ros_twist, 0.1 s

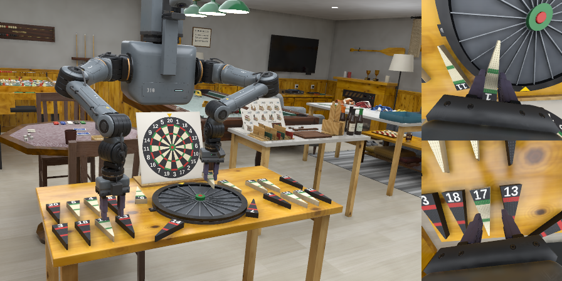R 572 -361 58, 0 1 -100, -8 100 1, 43. L 372 102 69, -6 3 -100, -27 -96 -1, 30. Base. Camera 1705 -656 586, -85 48 -23, 47 88 7

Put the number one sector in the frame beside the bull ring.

right_twist: {linear: {x: 0.014, y: -0.057, z: -0.014}, angular: {x: 0.01, y: -0.07, z: -0.14}}
right_gripper: {position: 0.043}
left_twist: {linear: {x: -0.024, y: -0.181, z: -0.011}, angular: {x: 0.01, y: 0.03, z: -0.17}}
left_gripper: {position: 0.027}
cmd_vel: {linear: {x: 0.000, y: 0.000}, angular: {z: 0.00}}
